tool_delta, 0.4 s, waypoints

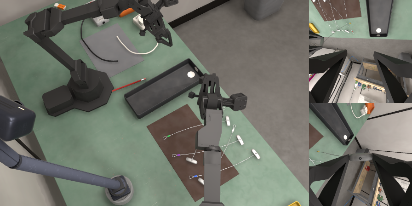R 126 940 587, 0 53 85, 5 -85 53, 44. L 7 890 745, 53 84 -11, -26 29 92, 52. Camera 1217, -4 87 48, 100 5 0

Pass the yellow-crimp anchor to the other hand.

R497551469481504537490 L485401505532476504496
